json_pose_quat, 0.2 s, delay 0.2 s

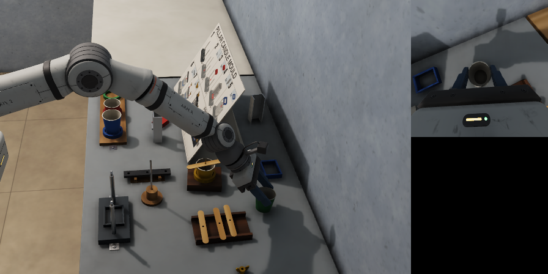R 887 13 856, 64 -19 -74, -28 -96 0, 50. Base. Camera 580 -945 1821, 10 78 -62, 99 -8 6
{"arm": {"position": [0.887, 0.013, 0.856], "rotation": [0.052, 0.924, -0.133, 0.355], "gripper": 0.050}, "base": [0.000, 0.000, 0.000]}

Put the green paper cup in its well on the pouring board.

{"arm": {"position": [0.861, 0.031, 0.908], "rotation": [0.052, 0.924, -0.133, 0.356], "gripper": 0.049}}
